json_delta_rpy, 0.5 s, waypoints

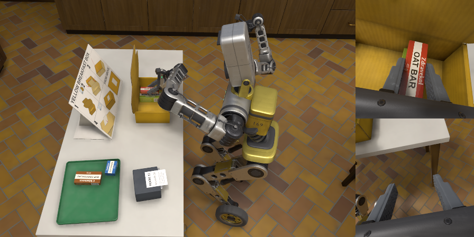R 193 -455 175, 70 25 -67, 34 -94 0, 60. L 516 -43 81, 73 22 -64, 30 -96 0, 33. Base. Camera 45 1075 1287, 17 -62 -77, -96 -29 2

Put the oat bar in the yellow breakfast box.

{"right": {"position": {"x": -0.3, "y": -0.1, "z": 0.0}, "rotation": {"roll": 0.0, "pitch": -0.1, "yaw": -0.1}}, "left": {"position": {"x": 0.9, "y": 0.0, "z": -22.6}, "rotation": {"roll": -0.1, "pitch": -0.1, "yaw": -0.1}, "grip": 0.40}, "base": {"forward": 0.6, "left": 0.0, "turn_left": 0.0}}
